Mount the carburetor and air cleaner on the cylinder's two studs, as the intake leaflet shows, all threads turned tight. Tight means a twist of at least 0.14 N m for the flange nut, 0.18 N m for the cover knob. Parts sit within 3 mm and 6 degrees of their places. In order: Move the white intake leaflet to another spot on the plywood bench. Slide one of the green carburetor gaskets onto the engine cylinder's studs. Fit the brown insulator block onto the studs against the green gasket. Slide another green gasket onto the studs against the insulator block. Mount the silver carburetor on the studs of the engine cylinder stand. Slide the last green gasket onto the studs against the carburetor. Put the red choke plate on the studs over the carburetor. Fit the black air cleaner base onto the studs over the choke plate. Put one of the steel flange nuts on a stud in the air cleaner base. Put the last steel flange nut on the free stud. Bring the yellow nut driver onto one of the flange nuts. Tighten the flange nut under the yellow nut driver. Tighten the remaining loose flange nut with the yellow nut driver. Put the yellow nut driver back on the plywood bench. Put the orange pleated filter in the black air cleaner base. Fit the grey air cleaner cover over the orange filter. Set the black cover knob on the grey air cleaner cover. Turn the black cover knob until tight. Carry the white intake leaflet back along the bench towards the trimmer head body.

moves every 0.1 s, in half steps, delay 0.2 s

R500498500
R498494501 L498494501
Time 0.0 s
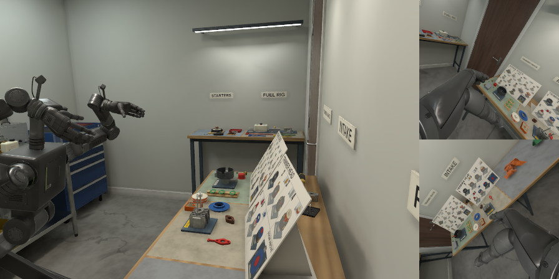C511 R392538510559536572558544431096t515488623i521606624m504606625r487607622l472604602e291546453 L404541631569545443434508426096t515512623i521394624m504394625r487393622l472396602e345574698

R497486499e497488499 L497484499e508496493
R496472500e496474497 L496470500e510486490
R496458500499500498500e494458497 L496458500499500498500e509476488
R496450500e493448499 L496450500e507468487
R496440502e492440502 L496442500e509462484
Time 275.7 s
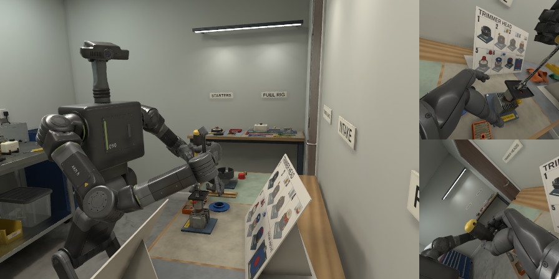C511 R495559506445502584584501555024t515526625i522566625m504565625r488563621l472562609e428586446 L498610525478553418403500526096t515512623i524395624m506394625r490460566l478461560e457590644

R510476531481494506500
R519486551469490510500
R522496561464490513500e553434514
R521498564464490513500e554430520
R520502562464490513500
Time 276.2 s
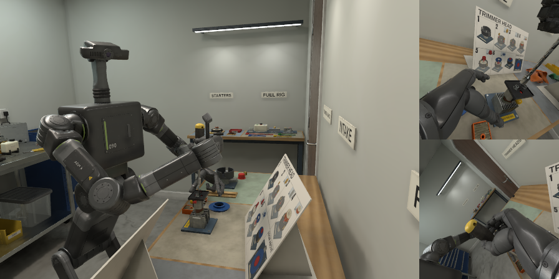C511 R497553512442510581581512557024t515526625i522566625m504565625r488563621l472562609e436576447 L498610525478553418403500526096t515512623i524395624m506394625r490460566l478461560e457589644

R518504561464488513500
R517510559464488513500
R513510548470492512500e537442539
R505506527483496507500e520462519
hold
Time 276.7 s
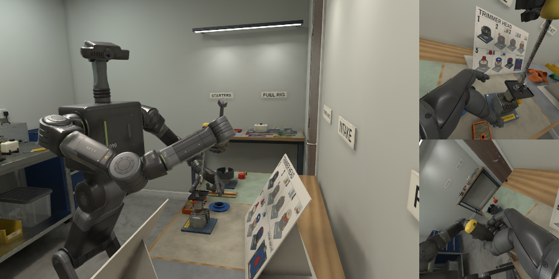C511 R502556526432525569573538557024t515526625i522566625m504565625r488563621l472562609e448561456 L498610525478553418403500526096t515512623i524395624m506394625r490460566l478461560e457590644

hold
Rt505539483r500496499
hold
hold
R498510496496500500500e500494496
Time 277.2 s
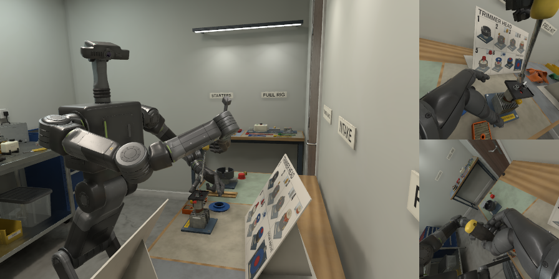C511 R503557528431527567571542556024t515526625i522566625m504565625r488563621l472562609e448559456 L498610525478553418403500526096t515512623i524395624m506394625r490460566l478461560e457590644

R498524492494500501500e499490489
R498528492494500501500e497494490
R497522495
R496516497
R496512497
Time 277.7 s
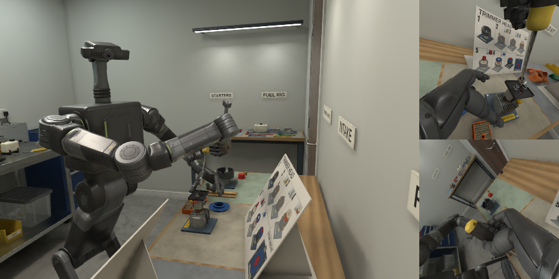C511 R503561527431529567571544555024t515526625i522566625m504565625r488563621l472562609e448558454 L498610525478553418403500526096t515512623i524395624m506394625r490460566l478461560e457590644

R495506496
R496502493
R495500491
R494498489
R493496488
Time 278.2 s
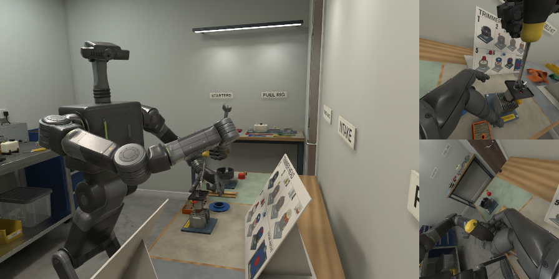C511 R503563527431529567571545554024t515526625i522566625m504565625r488563621l472562609e447559454 L498610525478553418403500526096t515512623i524395624m506394625r490460566l478461560e457590644

R493496488499502498500
R492494486501512493500
R489494483501526486500
R485492481501534481500
R482492480500536479500
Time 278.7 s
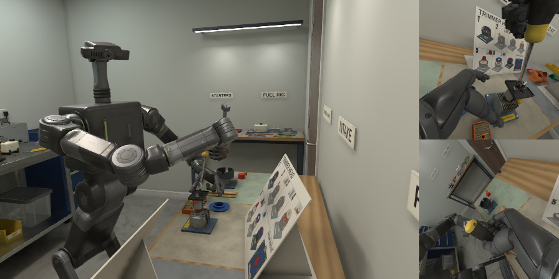C511 R502563524435530570575542551024t515526625i522566625m504565625r488563621l472562609e444561448 L498610525478553418403500526096t515512623i524395624m506394625r490460566l478461560e457590644

R485494481500536479500
R486494483501536481500
R487496484501536481500
R486496483502536483500
R483494477506534483500
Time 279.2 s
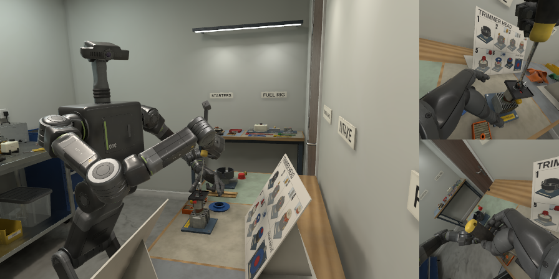C511 R500561521466538586593526525024t515526625i522566625m504565625r488563621l472562609e431567435 L498610525478553418403500526096t515512623i524395624m506394625r490460566l478461560e457590644

R483494473514530483500
R481494469516526484500
R483494468517524486500
R483496468517526486500
R484496470518526488500
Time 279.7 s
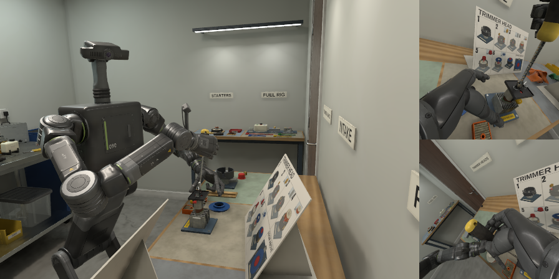C511 R498560517491534594599513505024t516526625i522566625m504565625r488563621l472562609e418573426 L498610525478553418403500526096t515512623i524395624m506394625r490460566l478461560e457590644

R481498469518526488500
R481498469519526489500
R481500469519526489500
R482500471519526489500
R485500472520526491500
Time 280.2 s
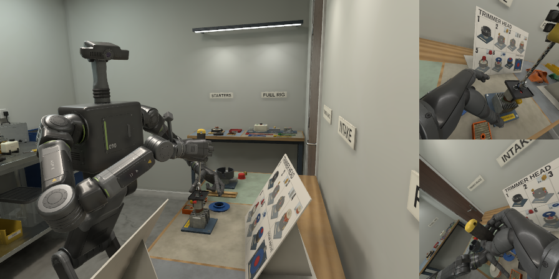C511 R495559510514519597599504485024t516526625i522566625m504565625r488562621l472562609e404581424 L498610525478553418403500526096t515512623i524395624m506394625r490460566l478461560e457590644

R485500476518526492500
R488502486513524495500
R491502496505522497500
R496502502502518499500
R500502504500514500500
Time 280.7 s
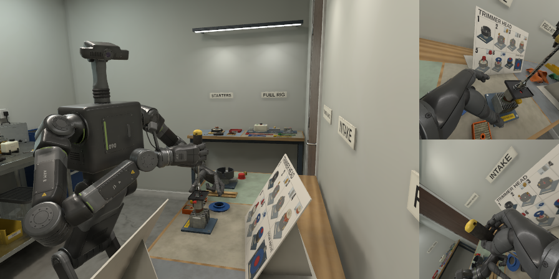C511 R492559505534505594594501466024t516526625i522566625m504565625r488562621l472562609e395595431 L498610525478553418403500526096t515512623i524395624m506394625r490460566l478461560e457590644

hold
R500502500
hold
hold
R499494498
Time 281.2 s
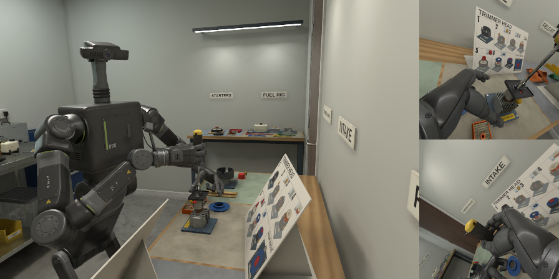C511 R492559505542505591591501458024t516526625i522566625m504564625r488562621l472562609e395600436 L498610525478553418403500526096t515512623i524395624m506394625r490460566l478461560e457590644

R500484500
R500474500
R503472501500498500500
R510482506496486505500
R520490512493472508500
R527494515489464513500
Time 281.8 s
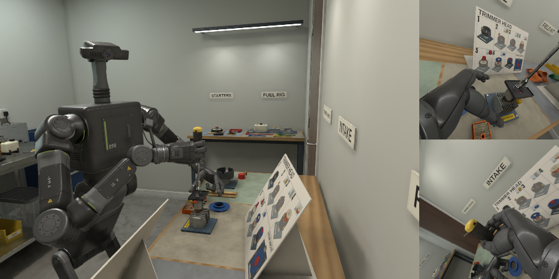C511 R493555506541505591591501459024t516526625i522566625m504564625r488562621l472562609e398597434 L498610525478553418403500526096t515512623i524395624m506394625r490460566l478461560e457590644

R527496517490462515500
R527496520488462516500
R523498521490462515500
R521496525490462515500
R519498526490462515500
